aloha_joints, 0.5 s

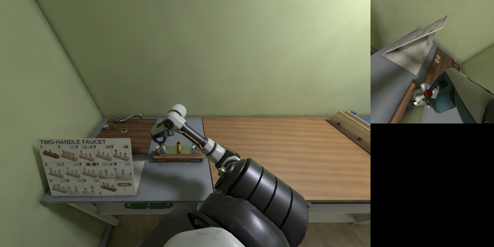R joints 10 38 116 55 -85 -17, 451 -304 146, 0 -1 -100, 79 61 0, 7, tips 15 32 124, 15 63 125, 7 45 63, -10 43 56, -22 42 51. Torso joints 440. Base. Head -48 42. Camera 48 -67 689, 50 -55 -67, -74 -67 0
[0.180, 0.660, 2.026, 0.966, -1.484, -0.298, 0.07, 0.015, 0.032, 0.124, 0.015, 0.063, 0.125, 0.007, 0.045, 0.063, -0.010, 0.043, 0.056, -0.022, 0.042, 0.051, 0.440, 0.000, 0.000, 0.000, -0.837, 0.733]

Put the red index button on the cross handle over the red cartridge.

[0.181, 0.660, 2.026, 0.967, -1.484, -0.298, 0.15, 0.015, 0.027, 0.124, 0.015, 0.067, 0.125, 0.007, 0.044, 0.066, -0.010, 0.042, 0.058, -0.022, 0.041, 0.053, 0.440, 0.000, 0.000, 0.000, -0.835, 0.733]
